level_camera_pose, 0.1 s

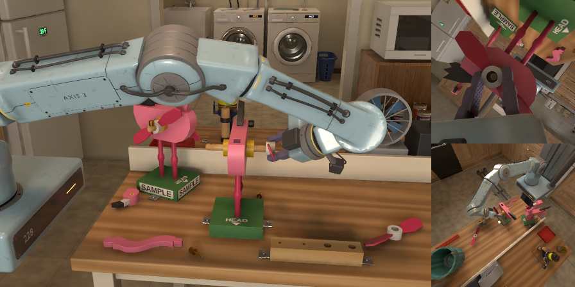R 114 347 813, -65 51 57, -6 71 -70, 28. Base. Camera 518, 0 37 93, 100 1 0
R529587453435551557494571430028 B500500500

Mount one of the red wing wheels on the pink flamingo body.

R527587453435551557494571430016
